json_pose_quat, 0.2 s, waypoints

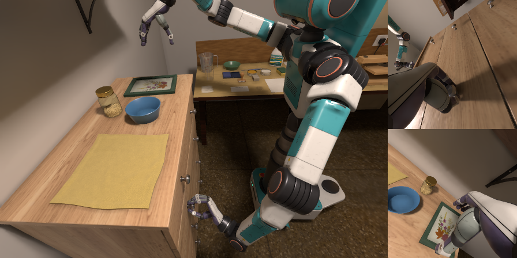R 626 -33 616, 0 0 -100, 100 0 0, 93, tips 15 -10 122, 21 103 119, 4 105 123, -13 105 119, -28 101 98. L 515 349 64, 100 -1 -5, -2 91 -42, 17, tips 15 -32 121, 18 -65 123, 3 -63 122, -12 -58 120, -28 -60 108. Camera 419 696 796, 10 -75 -65, -99 -6 -8
{"right": {"position": [0.626, -0.033, 0.616], "rotation": [0.001, -0.707, -0.708, 0.001], "gripper": 0.093, "thumb": [0.015, -0.010, 0.122], "index": [0.021, 0.103, 0.119], "middle": [0.004, 0.105, 0.123], "ring": [-0.013, 0.105, 0.119], "little": [-0.028, 0.101, 0.098]}, "left": {"position": [0.515, 0.349, 0.064], "rotation": [0.673, -0.153, 0.708, -0.149], "gripper": 0.017, "thumb": [0.015, -0.032, 0.121], "index": [0.018, -0.065, 0.123], "middle": [0.003, -0.063, 0.122], "ring": [-0.012, -0.058, 0.120], "little": [-0.028, -0.060, 0.108]}}

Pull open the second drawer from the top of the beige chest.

{"right": {"position": [0.623, -0.033, 0.617], "rotation": [0.001, -0.706, -0.708, 0.000]}, "left": {"position": [0.485, 0.352, 0.065], "rotation": [0.672, -0.154, 0.708, -0.150], "gripper": 0.002, "thumb": [0.021, -0.070, 0.099], "index": [0.020, -0.038, 0.113], "middle": [0.004, -0.051, 0.117]}}
